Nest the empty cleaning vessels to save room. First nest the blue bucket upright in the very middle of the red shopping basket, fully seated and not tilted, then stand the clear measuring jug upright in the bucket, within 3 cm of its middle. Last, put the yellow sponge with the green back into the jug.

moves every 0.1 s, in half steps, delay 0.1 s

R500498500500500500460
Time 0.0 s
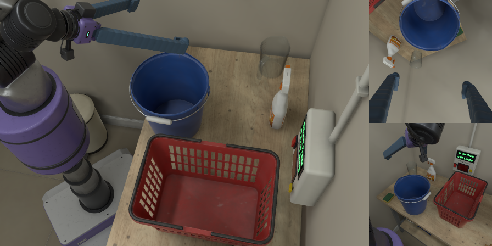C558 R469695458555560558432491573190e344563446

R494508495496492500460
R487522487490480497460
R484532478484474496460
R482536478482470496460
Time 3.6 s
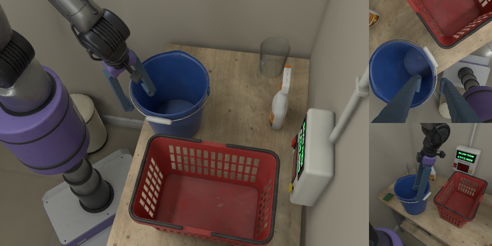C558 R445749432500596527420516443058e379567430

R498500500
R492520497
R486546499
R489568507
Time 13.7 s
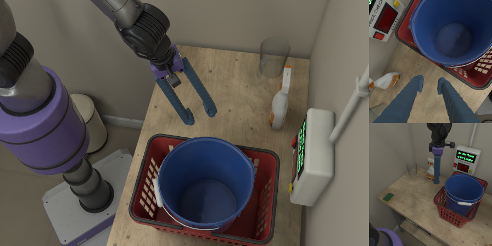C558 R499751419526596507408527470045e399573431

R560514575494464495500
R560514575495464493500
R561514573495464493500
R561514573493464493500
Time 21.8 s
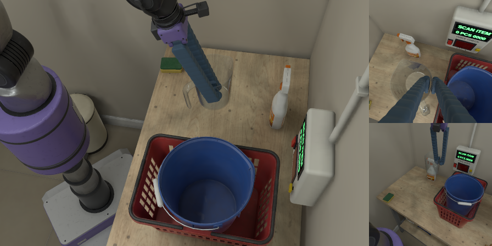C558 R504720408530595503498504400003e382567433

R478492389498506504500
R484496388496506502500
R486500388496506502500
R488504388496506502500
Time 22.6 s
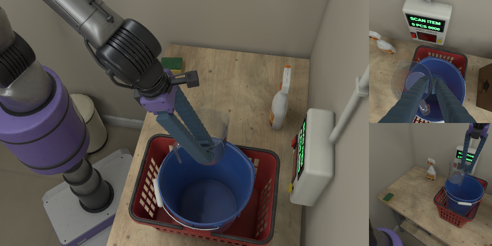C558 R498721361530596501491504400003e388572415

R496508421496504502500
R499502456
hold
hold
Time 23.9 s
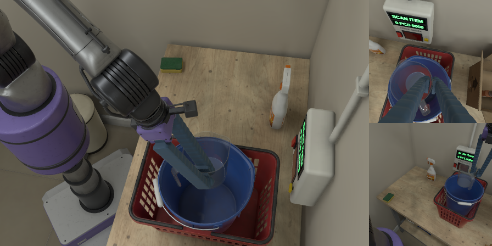C558 R498723350530596499489503401003e391574410

R500554500500500504500
R502578500498500504500
R498590504497500506500
R496594504498500504500
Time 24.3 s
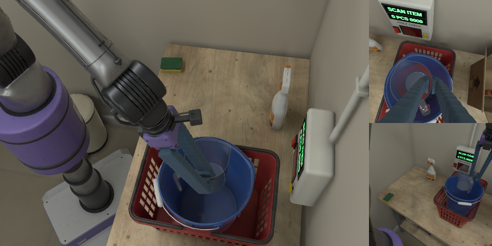C558 R498737350527596498489501401003e399577406

R498596502498500504500
R498594500
R498594502
R498594500
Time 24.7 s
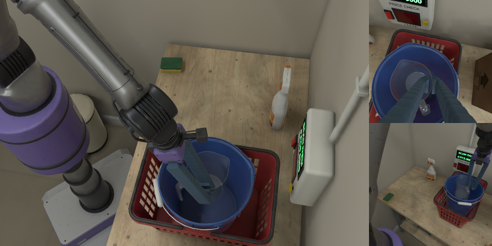C558 R498759350524597497489499401003e409584399

R498592500
R498592502
R498588500
R498568500
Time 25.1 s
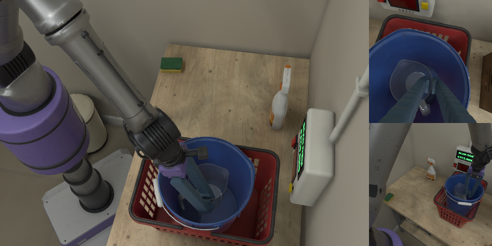C558 R498780351524597497489499401003e420593391

R496548500
R498532500
R498526500
R498514502
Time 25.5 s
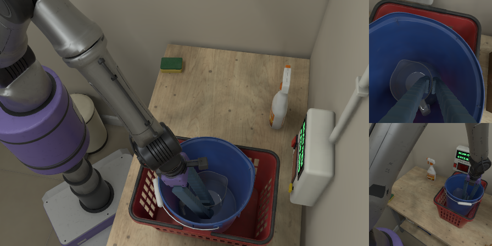C558 R498792350525597497489499401003e425599388

R498502502500500500522
hold
hold
hold
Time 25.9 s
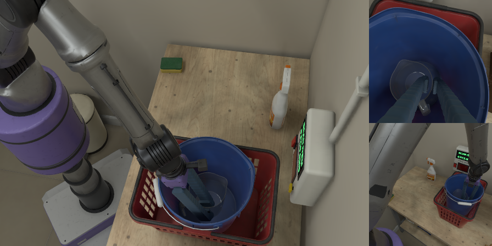C558 R498792351525597497489499401028e425599388

hold
hold
hold
R500464500
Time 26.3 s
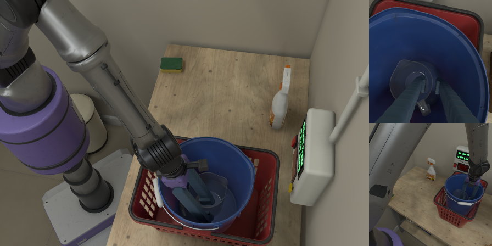C558 R498792351525597497489499401028e425599388

R500430500
R498402500
R498394502
R499390508
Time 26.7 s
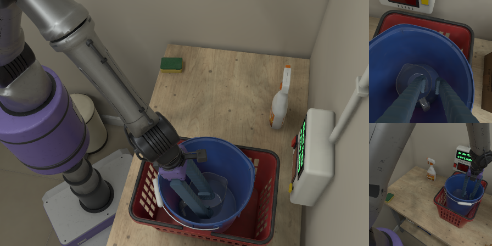C558 R498771351525597496489499401028e415589395

R496390520
R490398537
R486412557500498500540
R482430576500498500540
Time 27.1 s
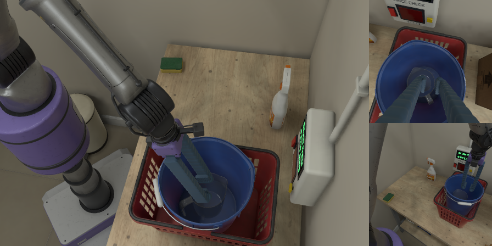C558 R496750361526597495489498401046e402578408

R478448592500500502540
R475466600502500502526
R475478606502498500500
R475490606
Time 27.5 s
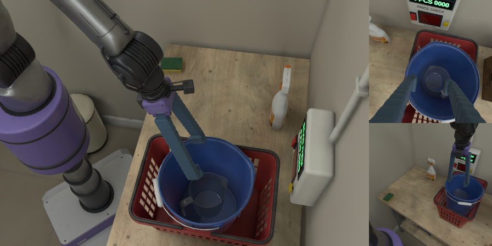C558 R491744380526596494489497401086e391571422

R472498608502498500500
R475506606
R473512604
R473518606504498502500
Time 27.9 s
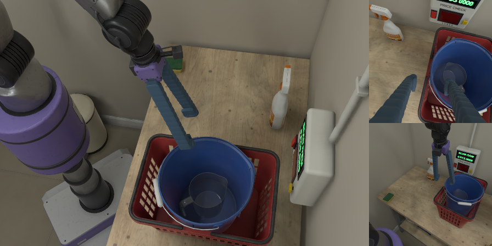C558 R485745404526596493490495401086e384568433

R473522604502498500500
R473526606
R473528604504498500500
R473532602
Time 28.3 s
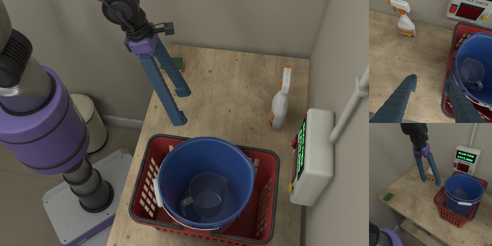C558 R480750427527596491490494401086e382567440

R473536602504496500500
R475540602
R473542602
R473542598504498502500
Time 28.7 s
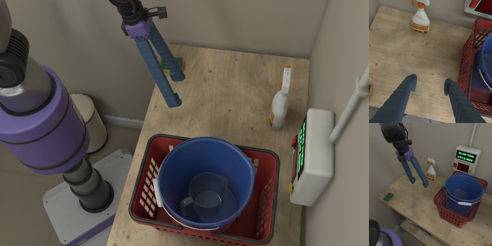C558 R475758448528596491491493401086e386568449

R472544596
R472544594
R472546594504498500500
R472548596
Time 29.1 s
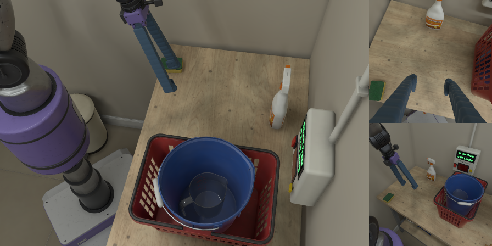C558 R470767469528595490491492401086e392571460

R471548601
R473546600504498502500
R474546596
R474546596504498500500
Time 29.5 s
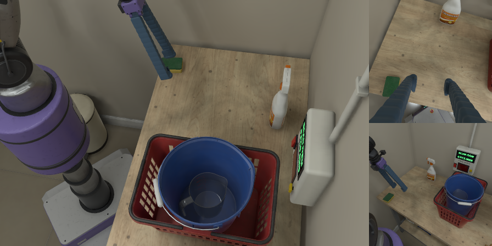C558 R464777491528595489492491401086e399577478

R475544598504498500500
R475542598
R475542598502498502500
R478544594
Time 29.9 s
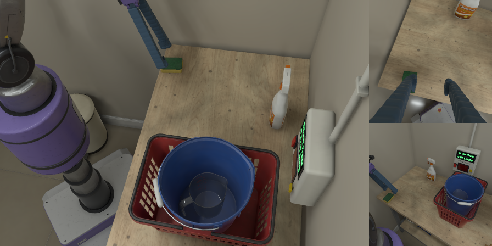C558 R459787512528595488492490401086e402585497

R482550593504498500500
R493556566
R504560535504498500500
R509544511
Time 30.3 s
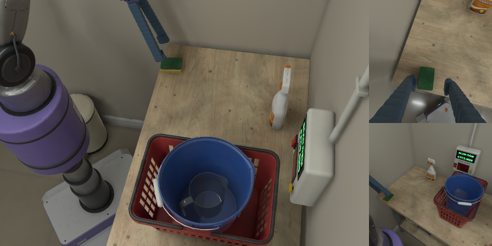C558 R457800527529595488493490401086e406596514

hold
R500496500
hold
hold
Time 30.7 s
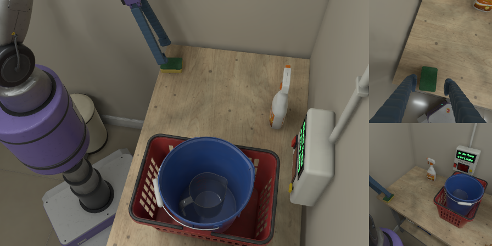C558 R458802528528595490493491401086e408598515

hold
R510520501
R520544504
R526560503
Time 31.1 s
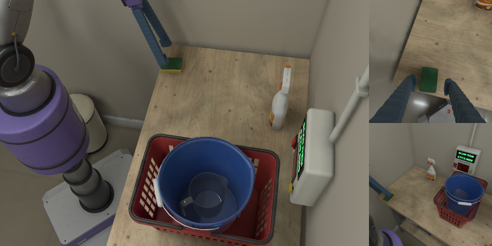C558 R460807528528595490493491401086e412602518

R522560498
R515550494
R513536495
R508516499
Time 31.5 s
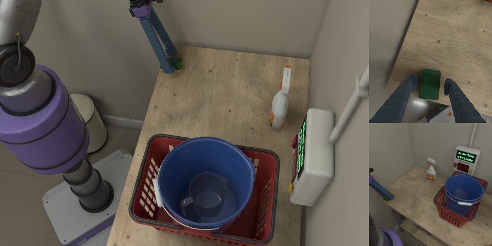C558 R464820527528595489493491401086e421612523

hold
R498494500
R498496500500500500460
R500498500500500500460
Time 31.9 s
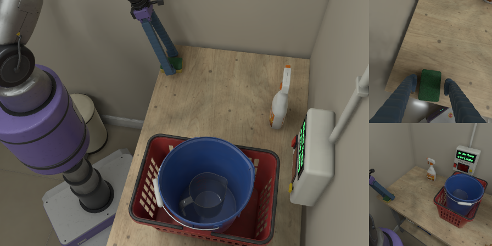C558 R464820527528595490493491401086e421613523

R500496500500500500460
R498496500500500500472
hold
hold
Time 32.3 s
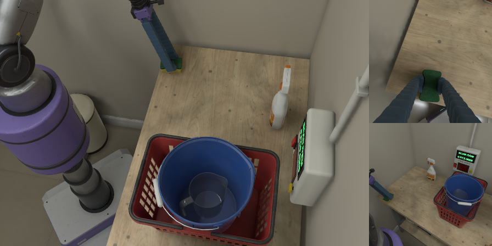C558 R464820527528595490493491401043e421613523

hold
hold
R498468498
R501436492
R503418468
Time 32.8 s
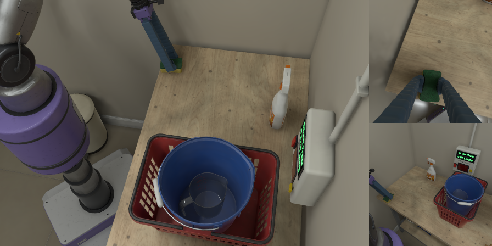C558 R465813527528595490493491401043e418607519

R508418443500500500500
R516428423
R518438411
R518440407
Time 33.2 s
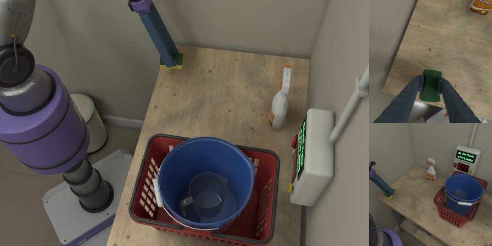C558 R467799514528595491494492400043e414593500

R518440407
R518442405
R518442407
R518442407
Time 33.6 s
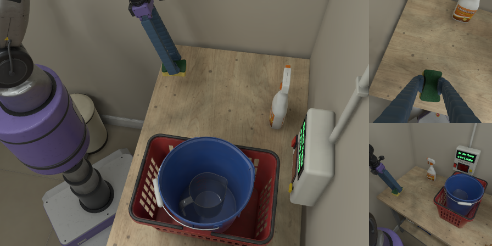C558 R472786494528596491494493400043e410583480

R518440407
R520440408
R520440408
R518442409
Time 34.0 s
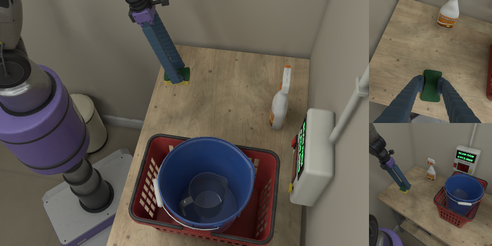C558 R476773473528596491494493400043e401575462

R518442411
R520440412496500500500
R522438408
R520442406
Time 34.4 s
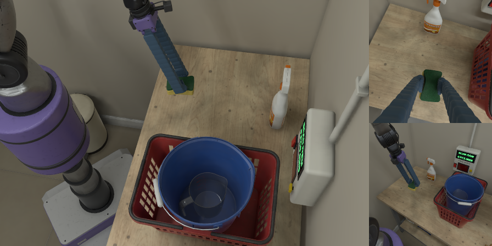C558 R481760451528596492494493400043e391570450

R520444404
R521446402
R521448402496502500500
R521452400
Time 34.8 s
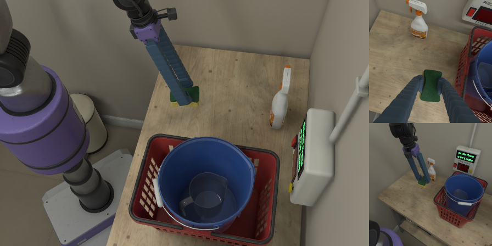C558 R485750432528596492494494400043e383567441

R521458396
R522466392
R522472392
R522480390
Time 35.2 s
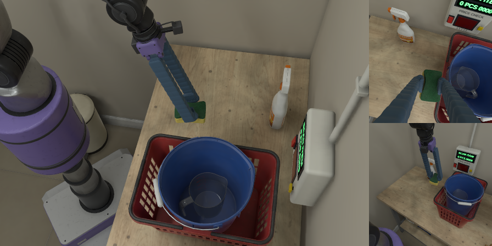C558 R490741407529596493494494400043e383568434

R522490390
R522504390
R522518390
R521536398
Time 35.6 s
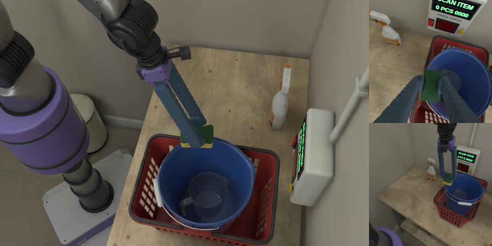C558 R495741383528596492494494400043e390571424

R518552405
R515572421
R510588441
R506592464
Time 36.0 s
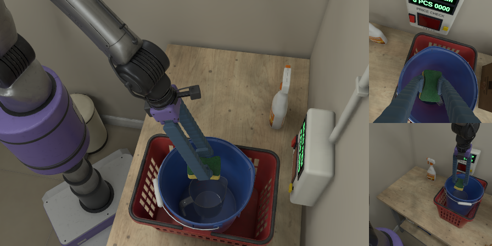C558 R499753367528596492494493400043e404578412

R502586482
R499552494
R498518500
hold
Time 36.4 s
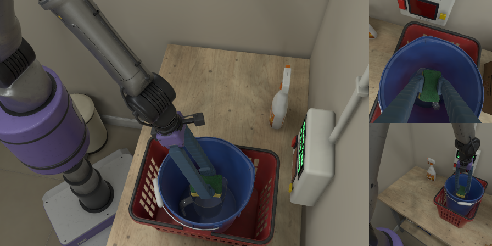C558 R500768363528595490493492401043e411583407

hold
R500504500
R502520504
R503538508
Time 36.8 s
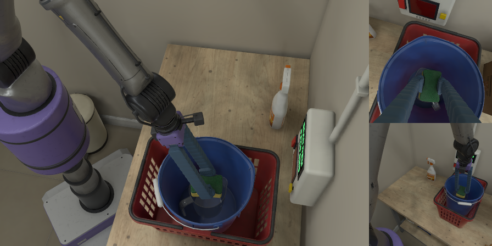C558 R500769364528595490493491401043e413584407

R503544506
R502536502
R498518502
R500504498500500498527
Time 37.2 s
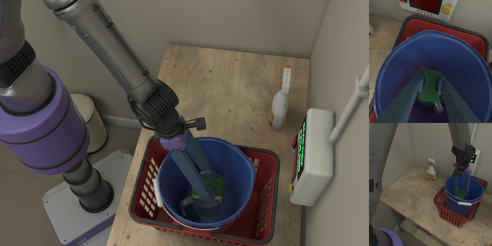C558 R500778365528595490493491401043e418587404

hold
R498496500500500500500
hold
hold
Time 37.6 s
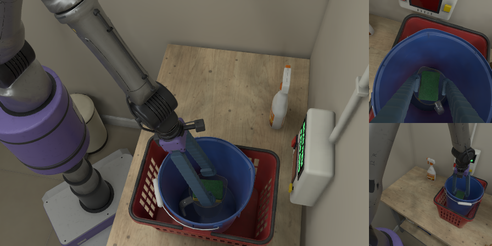C558 R500778365529595490493491401070e418587404

hold
R502498502503500506460
R500496500506500515460
R498494496506500519460
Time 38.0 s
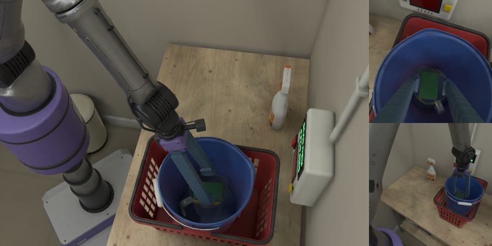C558 R500778365525596491494493400057e420588404

R497496494506500521468
R496506496506500517500
R498524498505500513500
R498540498503500508500
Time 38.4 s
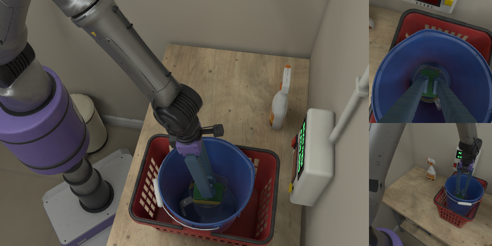C558 R500779364512599496494497400012e426594401

R500550500500500502500
R500552500
R500544500
R498524500
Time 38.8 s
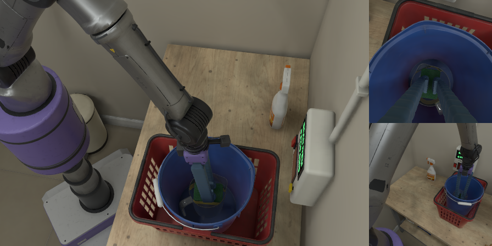C558 R500791364509599497494497400012e433600398

hold
hold
hold
R500494500
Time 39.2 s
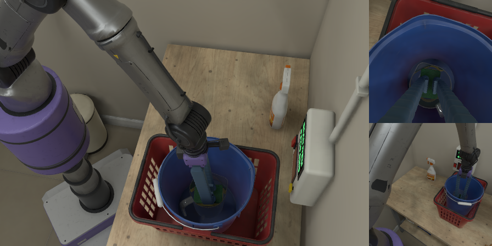C558 R500792364510599496494497400012e433600398

R500470500
R500442500
R498418500
R500404500500500500540
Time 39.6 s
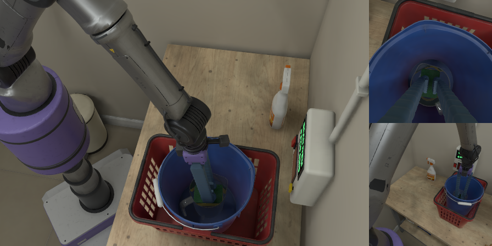C558 R500784364510599496494497400012e427594401

R500398500502500502540
R498396500502500502540
R496398500500500500540
R489402505498500496531
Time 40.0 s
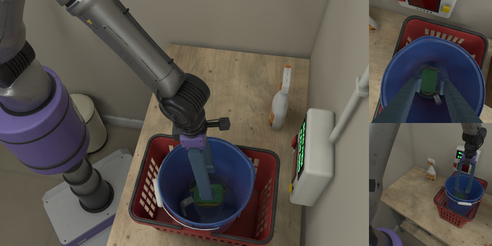C558 R500762364511599496494497400064e415585407

R481402510497502494500
R472404513493502489500
R464406516491500487500
R460410520490500485500
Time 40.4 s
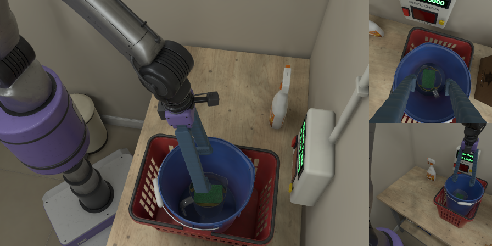C558 R495741367518598492493493401090e395573418

R464426516491502487500
R472446513495502489500
R487470507
hold
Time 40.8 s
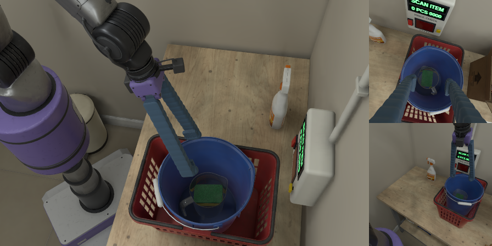C558 R488727370528595485491487401090e378567427

hold
hold
hold
hold
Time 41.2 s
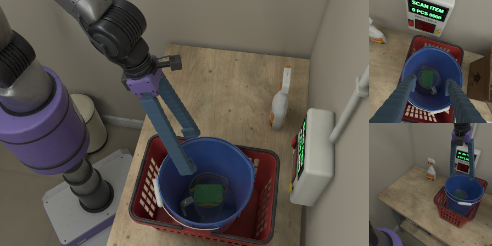C558 R488726370527595486491488401090e379567427

hold
hold
hold
R498498500
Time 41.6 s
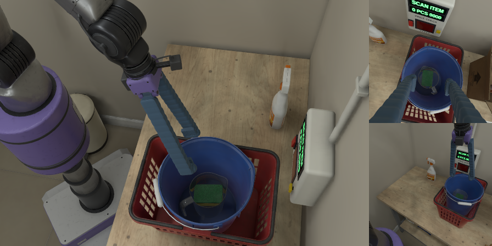C558 R488726370527595486491488401090e379567427

hold
hold
hold
hold
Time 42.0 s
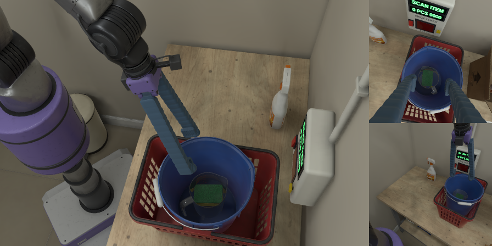C558 R488726370527595486491488401090e379567427

hold
hold
hold
hold
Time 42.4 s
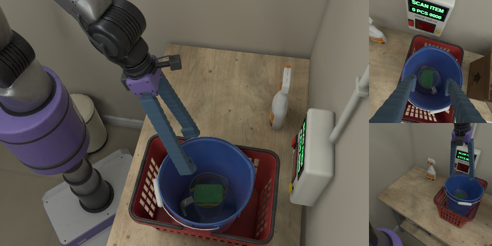C558 R488726370527595486491488401090e379567427

done
